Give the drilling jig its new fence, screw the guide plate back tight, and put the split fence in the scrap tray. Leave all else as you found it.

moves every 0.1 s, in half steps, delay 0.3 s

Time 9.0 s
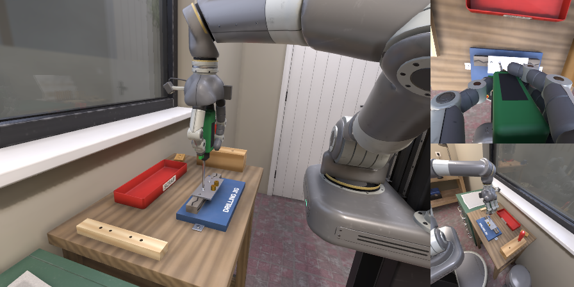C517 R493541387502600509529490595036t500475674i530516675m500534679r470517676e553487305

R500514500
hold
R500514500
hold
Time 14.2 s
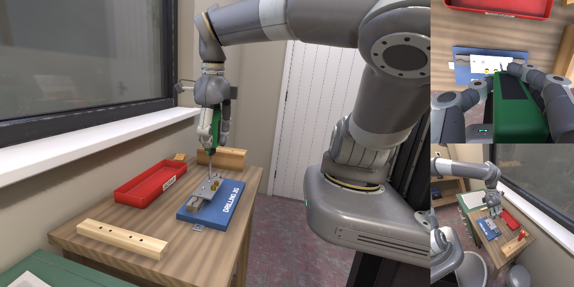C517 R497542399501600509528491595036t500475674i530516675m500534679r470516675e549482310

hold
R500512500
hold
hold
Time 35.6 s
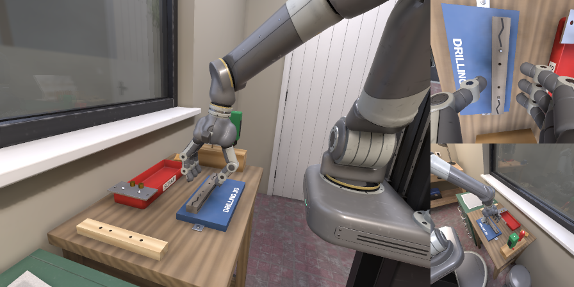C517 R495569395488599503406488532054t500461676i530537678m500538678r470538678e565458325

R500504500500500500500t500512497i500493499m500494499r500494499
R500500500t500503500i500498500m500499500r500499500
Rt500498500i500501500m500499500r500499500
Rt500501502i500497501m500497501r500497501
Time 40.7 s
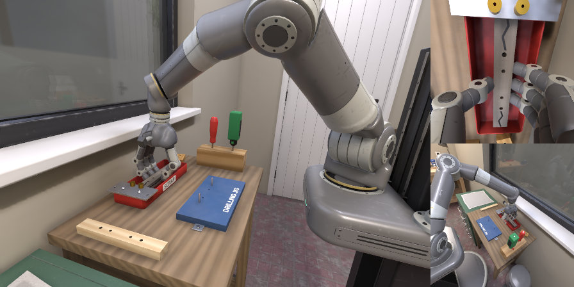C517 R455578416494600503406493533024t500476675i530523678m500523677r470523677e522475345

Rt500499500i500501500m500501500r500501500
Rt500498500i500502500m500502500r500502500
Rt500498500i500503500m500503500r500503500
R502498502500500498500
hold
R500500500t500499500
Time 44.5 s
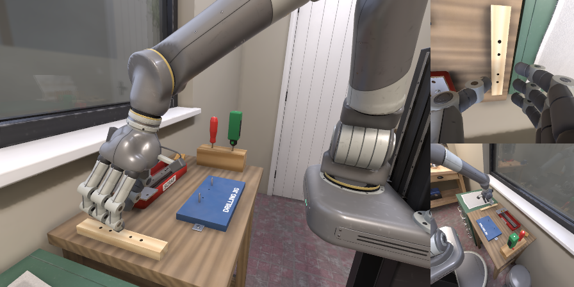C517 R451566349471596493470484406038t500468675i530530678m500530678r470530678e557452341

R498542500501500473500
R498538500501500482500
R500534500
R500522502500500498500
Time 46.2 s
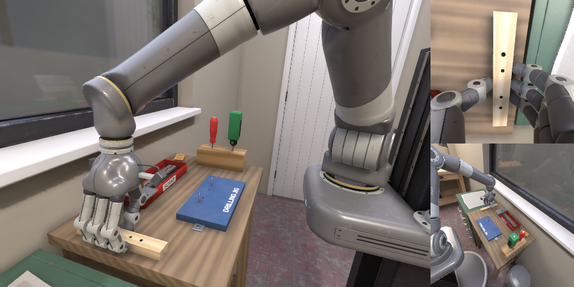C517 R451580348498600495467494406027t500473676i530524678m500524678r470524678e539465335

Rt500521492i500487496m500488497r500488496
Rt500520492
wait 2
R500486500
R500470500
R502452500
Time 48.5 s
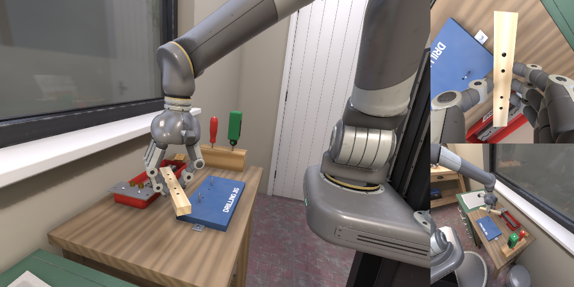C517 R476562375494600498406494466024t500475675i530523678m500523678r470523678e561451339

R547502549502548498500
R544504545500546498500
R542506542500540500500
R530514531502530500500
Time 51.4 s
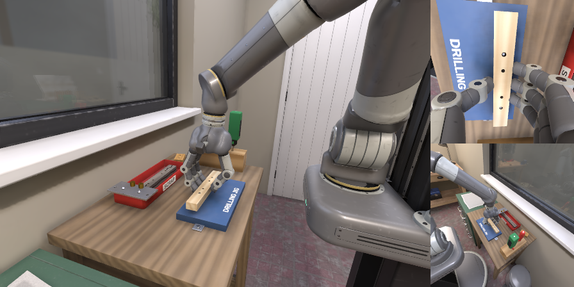C517 R496573395494600503406494533024t500475675i530523678m500523678r470523678e560456331

hold
R501498504
R501502504
R501506504
R501510504
R501512504
R501512504
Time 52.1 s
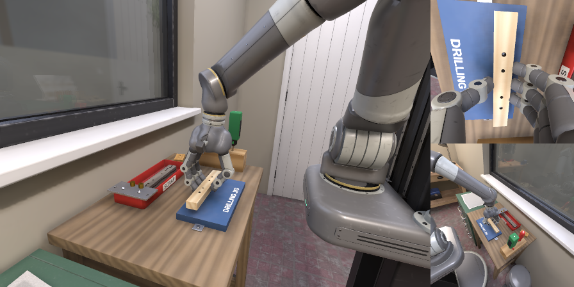C517 R496573395494600502406494533024t500475675i530523678m500523678r470523678e560456331

R501510504
R501506504t500520493m500488496
hold
hold
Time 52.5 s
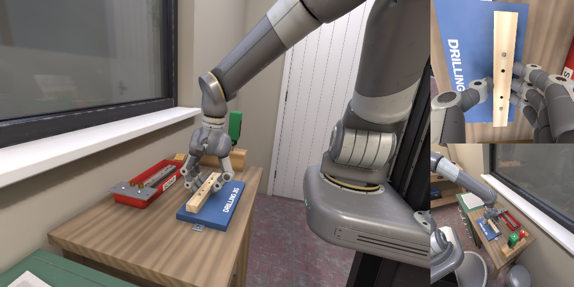C517 R496575395494600502406494533024t500475675i530523678m500523678r470523678e558457331

R501500504t500514495i500492497m500492497r500492497
R501498504t500504499i500498500m500498500r500498500
Rt500499500i500501500m500501500r500501500
Rt500498500i500502500m500502500r500502500
Rt500497500i500503500m500503500r500503500
Rr500503500
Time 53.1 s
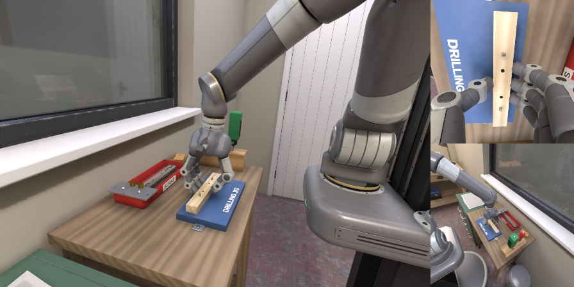C517 R495575395494600502406494533026t500474675i530523678m500523678r470523678e558457331

Ri500502500m500502500
Ri500502500m500502500
R500496500t500497500i500505500m500505500r500504500
R500478500t500488500i500513500m500513500r500512500
R498458500500498500500t500483500i500517500m500517500r500517500
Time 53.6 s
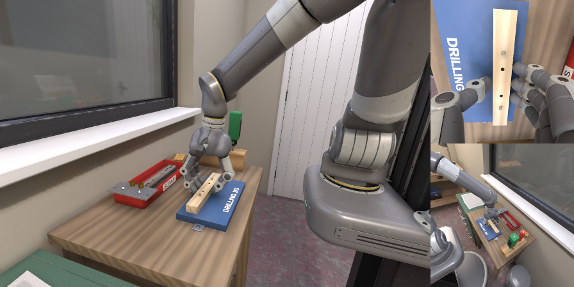C517 R496575396494600503406493533032t500471675i530526678m500526678r470527678e558457331

R483452497502484502500
R462458492507468505500t500491500
R449474488509456505500e506488513
R445486489509452505500e495488519
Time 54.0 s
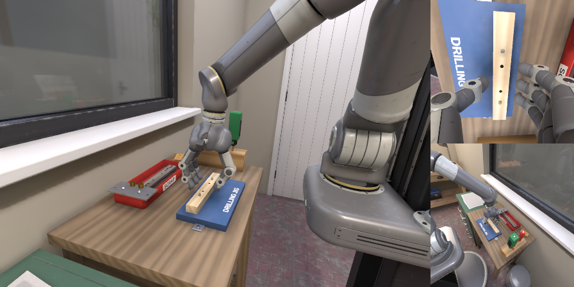C517 R495570396494600503406493532051t500462676i530537678m500537678r470537678e561455332

R444494491509450507500e494488525
R444494491509450507500
R445492489509450507500
R443492488509450507500
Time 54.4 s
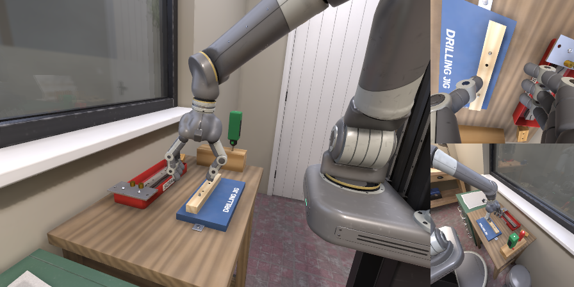C517 R485564393489599506401489502067t500454676i530544678m500544678r470544678e563452335

R443494489509450507500
R446494491509450507500
R446492491510450508500e484494525
R445492489510450508500
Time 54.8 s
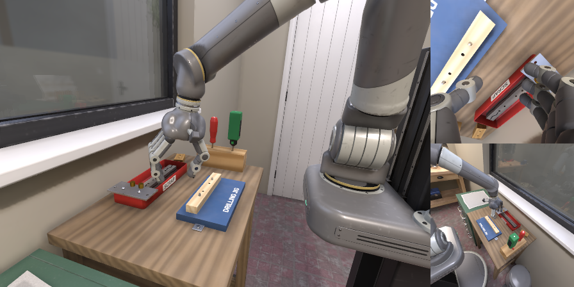C517 R472563391482598507408486463067t500454676i530544678m500544678r470544678e561450342

R443494489509452507500
R444494491509452507500
R450494492507454507500
R456492491507460507500
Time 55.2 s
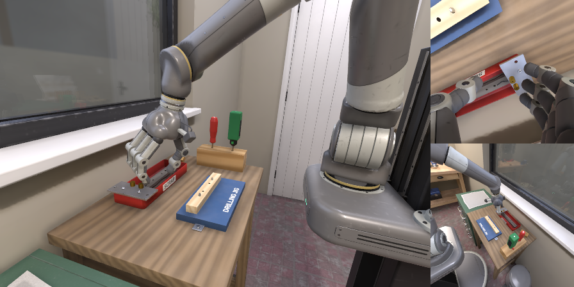C517 R460561388475597506430487429067t500454676i530544678m500544678r470544678e557449347

R464494494505468505500
R475498496503478504500
R490500500502490502500e494504499
R498498498
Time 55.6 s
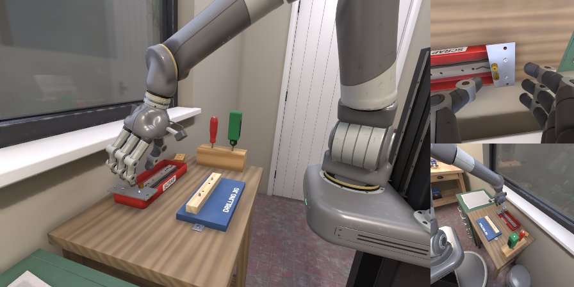C517 R448560386469595503459490409067t500454676i530544678m500544678r470544678e552449353

hold
hold
hold
hold
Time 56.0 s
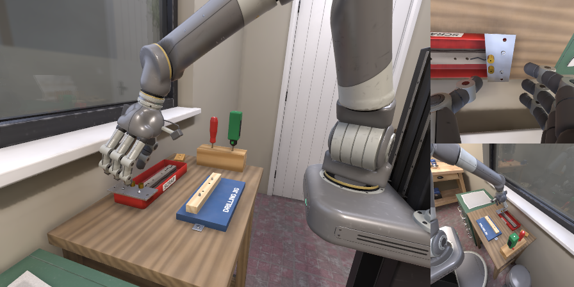C517 R445559386468595501469491405067t500454676i530544678m500544678r470544678e550449354

R500508502499500492500t500499500i500501500
R498518502497498482500
R496528503496498474500
R496536503495500468500
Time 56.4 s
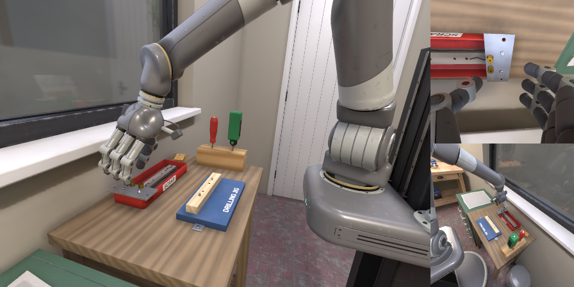C517 R445559386468595501469491405067t500454676i530544678m500544678r470544678e550449354

R498542502495500468500
R498544502494500475500
R498536502496500487500e459534499
R500528502499500494500
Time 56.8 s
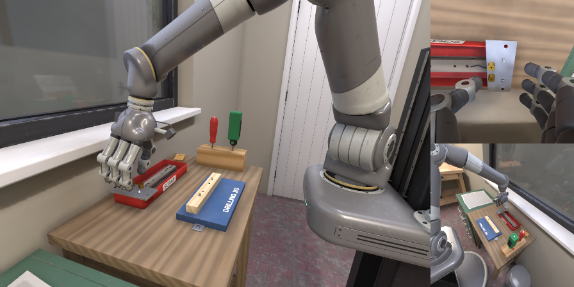C517 R445565386486599499468494405068t500453676i530545678m500544678r470544678e538456353

R500516498
hold
hold
hold
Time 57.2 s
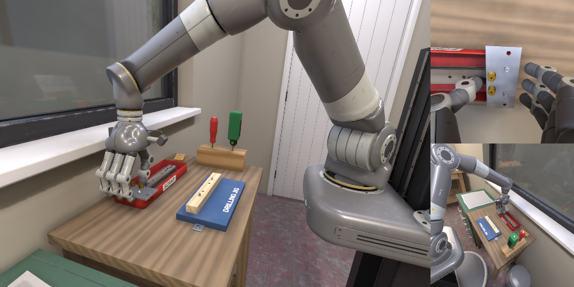C517 R445573386499600496468496405068t500453676i530545678m500544678r470544678e528464352

Rt500504500i500496500m500496500r500496500
R500500502t500512500i500488500m500488500r500488500
R500502502t500508500i500493500m500493500r500493500
Rt500506500i500497500m500497500r500497500
Rt500513497i500494499m500494499r500494499
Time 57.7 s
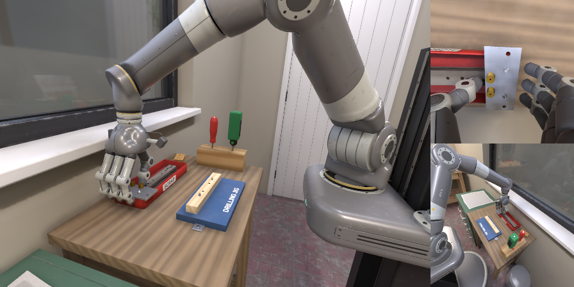C517 R445574386499600496468496405067t500454676i530544678m500544678r470544678e528464352

Rt500522494i500489498m500489498r500489498
Rt500522493i500488497m500488497r500488497
Rt500523493i500487497m500486497r500486497
Ri500487497
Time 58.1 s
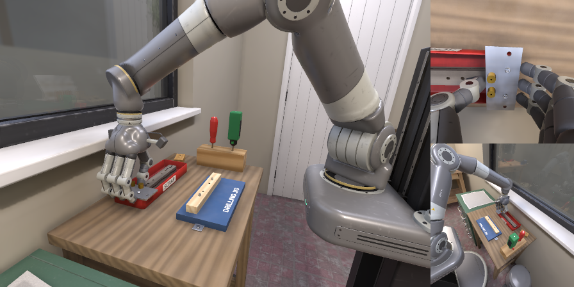C517 R445574386499600496468496405053t500461676i530537678m500537678r470537678e528465352

Rt500522494
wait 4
R500492500
R500482500
R500470500
R500462500
R500460502
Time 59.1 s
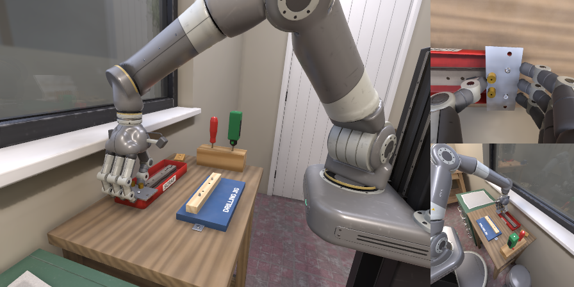C517 R445574386499600496468496405050t500463675i530536678m500536678r470536678e528464353

R502466502
R510472500500508500500
R521478503500518500500
R536486506500530500500e528486485
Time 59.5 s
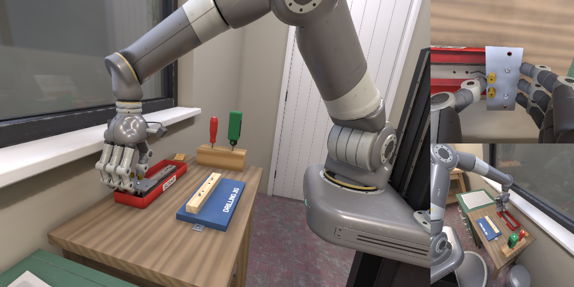C517 R445566386498600496468496405050t500463675i530536678m500536678r470536678e531462354

R546492506500540500500e533484480
R554496505500544498500e535482482
R556498509500548498500e538482483
R556500509500548500500e540484483
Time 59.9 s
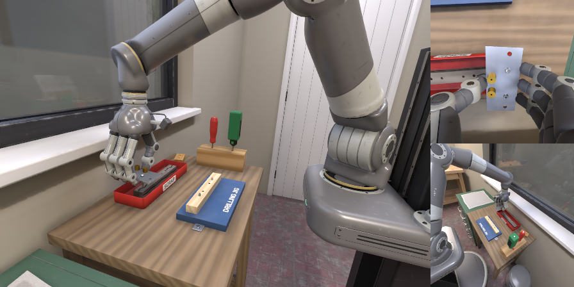C517 R449562387498600496455496411050t500463675i530536678m500536678r470536678e536458353

R556500507500548500500e539484481
R556498507500548498500e537486481
R556498509500548498500e535490482
R554498509502546498500
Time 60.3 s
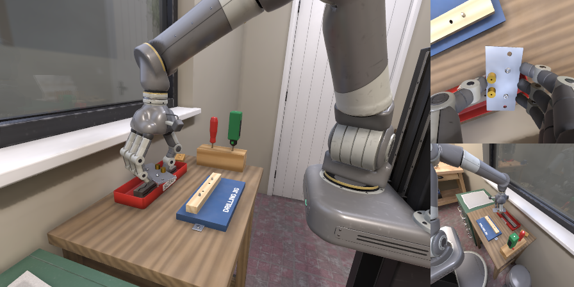C517 R461561389496600497426495433050t500463675i530536678m500536678r470536678e545454349

R556498509502546498500
R556498507500548498500
R556498507500548498500e531502468
R556500509500548498500e528508461
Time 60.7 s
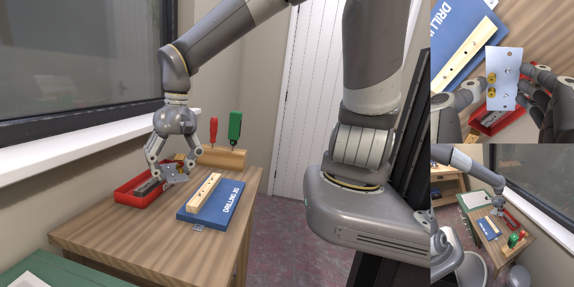C517 R474561391496600499407496464050t500463675i530536678m500536678r470536678e553451345

R554500507500546498500e526512461
R552500507500544498500e521514460
R546502506500540500500
R533516504502528502500
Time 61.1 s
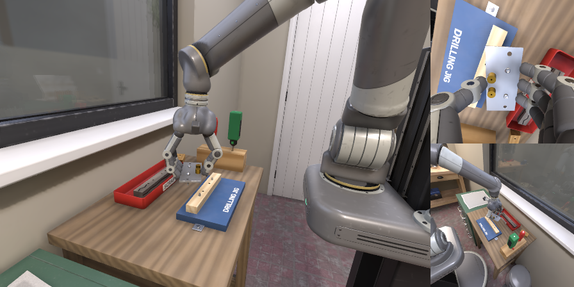C517 R486561393496600500400496501050t500463675i530536678m500536678r470536678e561451338

R519526503502516502500
R509518503
hold
hold
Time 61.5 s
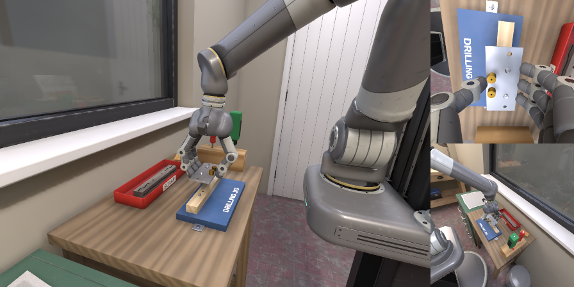C517 R496562394495600501405495530050t500463675i530536678m500536678r470536678e565455330

hold
R502502500500500502500
R504506501501500504500
R504506499
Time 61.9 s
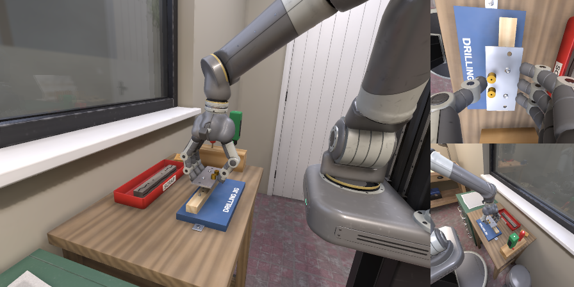C517 R497565394495600502406494532050t500463675i530536678m500536678r470536678e565455329

R500506500
R500510500
R500512500
R500514500
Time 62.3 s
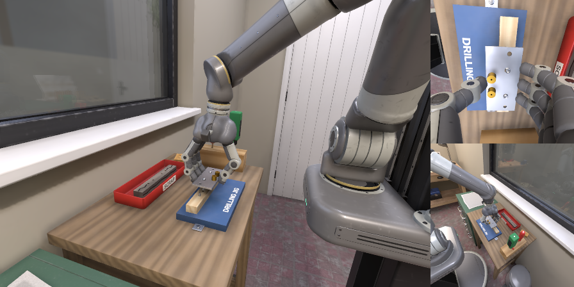C517 R498566394493600502406493532050t500463675i530536678m500536678r470536678e566455329

R500514500
R500510502
hold
hold
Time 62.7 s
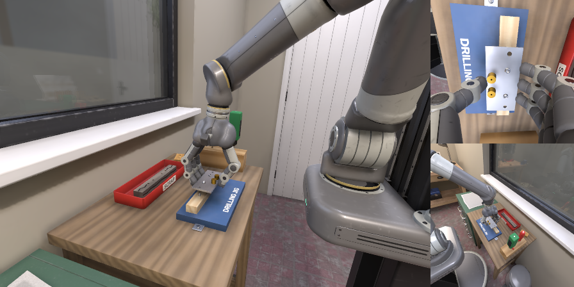C517 R498569394493600502406493532050t500463675i530536678m500536678r470536678e564456329

hold
hold
R500504500
R500508500
R500508500
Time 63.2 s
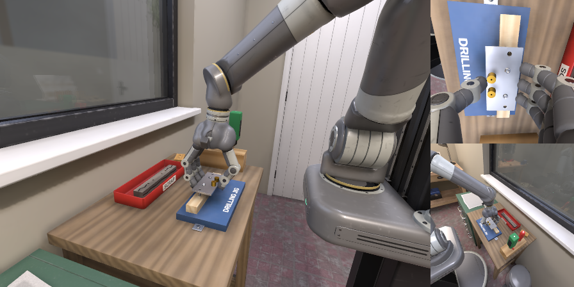C517 R498570394493600502406493532050t500463675i530536678m500536678r470536678e563456329

R500506500
R500506500
R500508500498500498500
R500508500497500496500
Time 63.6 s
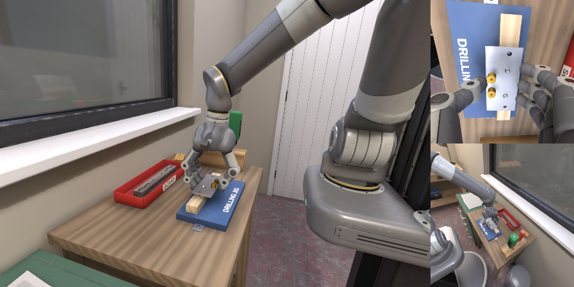C517 R498572394493600502406493532050t500463675i530536678m500536678r470536678e562456330

hold
R500500500
hold
hold
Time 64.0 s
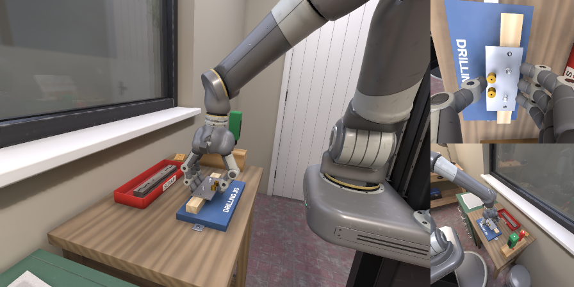C517 R498574394495600501406495532050t500463675i530536678m500536678r470536678e560456330

Rt500511498i500493499m500493499r500493499
Rt500499500i500499500m500499500r500499500
Rt500499500i500502500m500502500r500502500
Rt500498500i500503500m500503500r500503500
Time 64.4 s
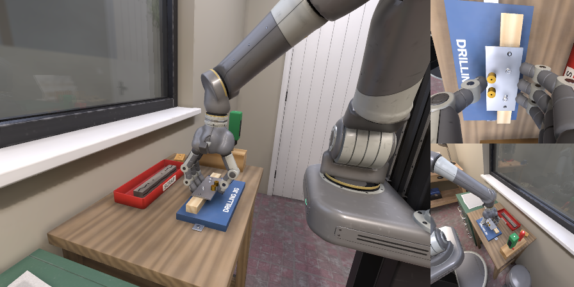C517 R498573394495600501406495532050t500463675i530536678m500536678r470536678e560456330

Rt500497500i500504500m500504500r500504500
Ri500504500
Rt500497500i500502500
Ri500502500m500502500r500502500
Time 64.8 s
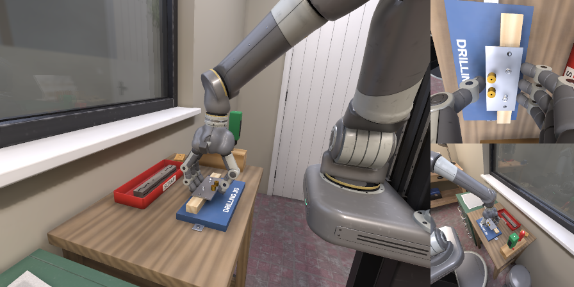C517 R498573394495600501406495532055t500460675i530539678m500539678r470539678e560456330

R500496500t500495500i500503500m500504500r500504500
R500476502t500489500i500510500m500511500r500511500
R501452504500502500500
R509428517500512502500
R514412534499524504500e529498491
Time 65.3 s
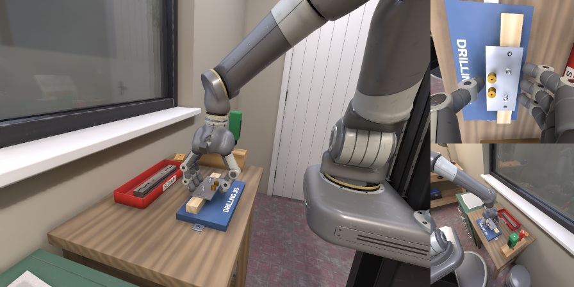C517 R498573394495600501406495532062t500457675i530542678m500542678r470542678e560456331

R519406552499538506500e516502489
R523406563499546506500i500501500e505504493
R526406569499548506500
R526406571497550507500
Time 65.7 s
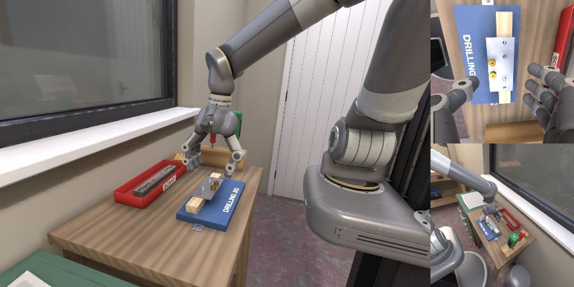C517 R499558398492600502409492541080t500448675i530550678m500551678r470551678e567455330

R527414573497550509500
R527426574499552508500
R527442574499554508500
R527454573499552508500
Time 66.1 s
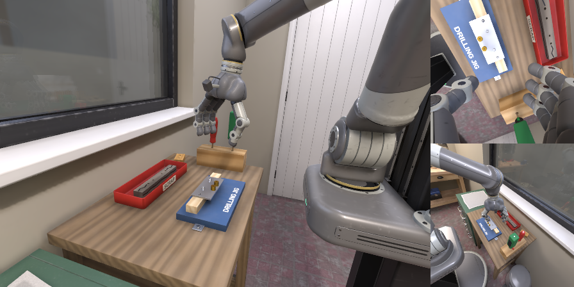C517 R504537412487599504430488571081t500447675i530551678m500551678r470551678e567455329

R529466572499552508500
R529474572499552508500
R527482573499552508500
R524490571500552510500
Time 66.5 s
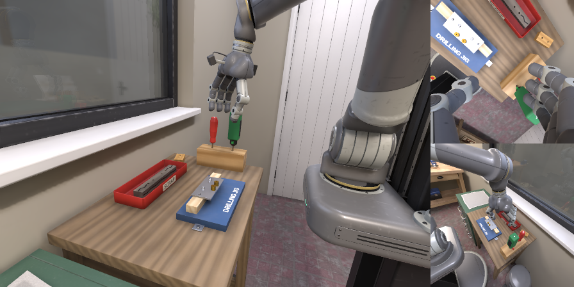C517 R510524429483598509464486592081t500447675i530551678m500551678r470551678e560456332

R524496567500548510500
R522498559501542508500
R518500546501534506500
R511500531501524504500
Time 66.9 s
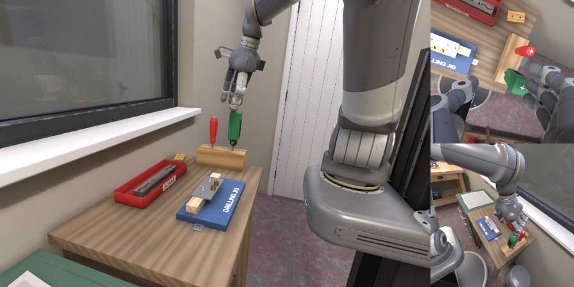C517 R516519445481597515505486599081t500447675i530551678m500551678r470551678e549457338

R505500515
hold
hold
R500522498497502492500t500504500i500496500m500496500r500496500
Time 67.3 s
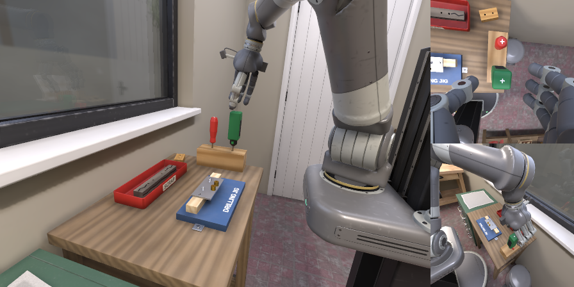C517 R520519456481596519532487594081t500447675i530551678m500551678r470551678e541458344

R498548498491502485500t500512500i500488500m500488500r500488500e485502517
R496572499488502480500i500488500m500488500r500488500
R495588497486502478500t500512500i500488500m500488500r500488500
R495596497489502482500t500512500i500488500m500488500r500488500
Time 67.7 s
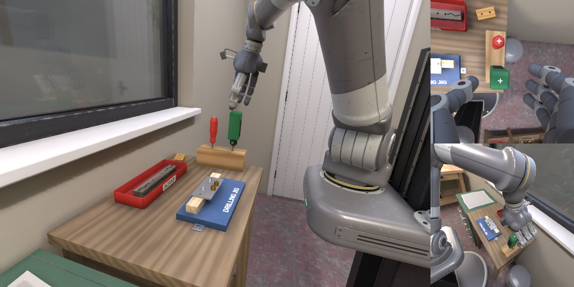C517 R520521456483597519533487594080t500447675i530551678m500551678r470551678e540459345

R498592500494502487500t500511500i500488500m500488500r500488500
R500572500497502492500t500511500i500488500m500488500r500488500
R500548498497500496500t500512500i500488500m500502500r500488500
R500524498t500510500i500495500r500495500
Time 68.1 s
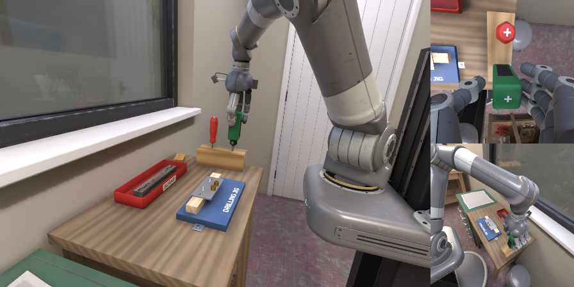C517 R519540455498600510532491594053t500461676i530536678m500537678r470537678e532462351

Rt500498500i500495500r500495500
Rt500502499i500499499m500493499r500498499
Rt500510496i500494498m500486497r500493498
Rt500521493i500491497m500485497r500490497
